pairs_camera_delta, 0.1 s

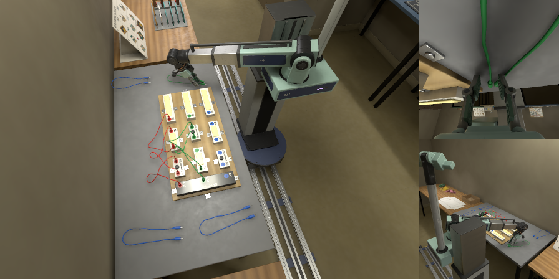R -83 -372 1483, 55 49 68, 12 -85 51, 36. Base. Camera 1096, 0 -52 -86

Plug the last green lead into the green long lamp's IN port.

position x=+0 y=-6 z=-2 rotation rx=+0.1 ry=+0.0 rz=+0.0 grip=+1
